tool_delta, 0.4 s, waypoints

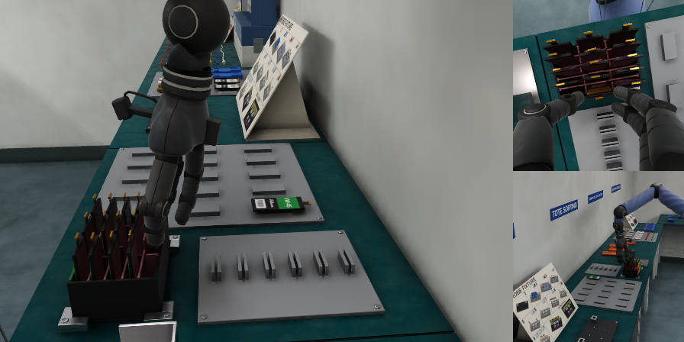R -123 323 599, -21 98 0, 15 3 99, 49, tips 0 -37 177, 15 35 178, -15 35 178. Camera 416, 0 39 92, 100 0 0

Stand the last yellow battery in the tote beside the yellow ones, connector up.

R505507474493494499501t500499500i500500500m500500500
